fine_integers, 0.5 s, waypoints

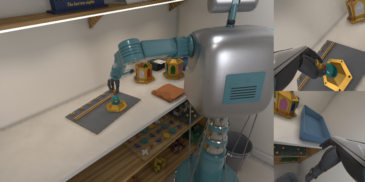R 399 -253 142, 0 0 -100, 100 0 0, 96, tips 15 -12 123, 21 106 124, 4 106 125. L 205 600 128, -1 -1 -100, -82 -57 2, 23, tips 16 -28 124, 21 -66 126, 4 -66 125. Base. Camera -878 512 733, 87 -4 -50, -8 -100 -6
39889,-25323,14157,-22204,-22220,9,9600,1502,-1200,12308,2122,10562,12426,404,10632,12533,20479,59960,12807,27706,-14520,-122,2290,1556,-2785,12420,2085,-6565,12563,435,-6585,12508,0,0,0

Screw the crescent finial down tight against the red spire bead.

39891,-25329,14183,-22209,-22220,3,9600,1500,-1198,12309,2123,10560,12426,403,10630,12534,20803,60083,12954,31344,-258,-23,2310,1547,-2747,12422,2087,-6543,12558,445,-6602,12505,-14,10,0
